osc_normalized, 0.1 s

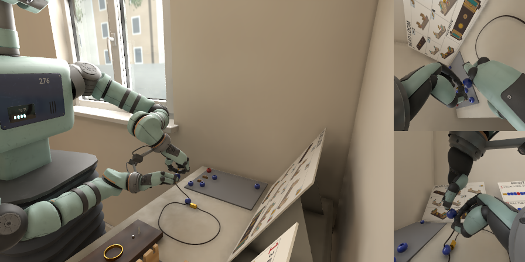R 441 134 896, 70 58 -41, 70 -46 54, 0, tips 16 33 91, 16 44 92, 5 38 52. L 438 160 915, -12 43 -89, -99 -9 9, 0, tips 15 -32 90, 16 -44 91, 5 -36 61. Base. Camera 658 -462 1242, -24 93 -27, 97 24 0

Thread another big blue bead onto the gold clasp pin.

[0.000, 0.000, 0.000, 0.000, 0.000, 0.000, 1.00, 0.000, 0.000, 0.000, 0.000, 0.000, 0.000, 0.000, 0.000, 0.000, 0.000, 0.000, 0.000, 0.000, 0.000, 0.000, 1.00, 0.001, -0.008, -0.004, 0.001, 0.006, -0.002, 0.000, 0.000, -0.009, 0.000, 0.000, 0.000]
